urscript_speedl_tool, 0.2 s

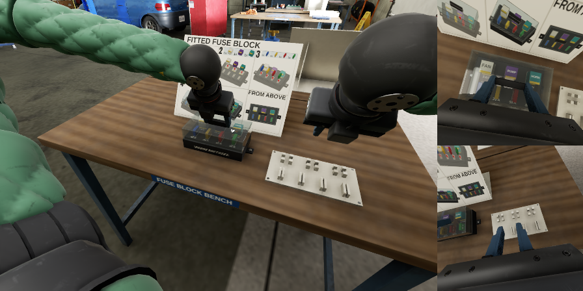R 216 227 322, 22 79 58, 93 0 -36, 26. L -4 317 508, 16 89 43, 94 0 -35, 60. Camera 409, 0 63 78, 100 0 0

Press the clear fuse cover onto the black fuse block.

speedl(in_tool([0.001, 0.003, 0.002, 0.00, 0.00, 0.00]), a=5) # right
rq_move(195) # right
speedl(in_tool([0.012, 0.002, -0.013, 0.00, 0.00, 0.00]), a=5) # left
rq_move(140) # left
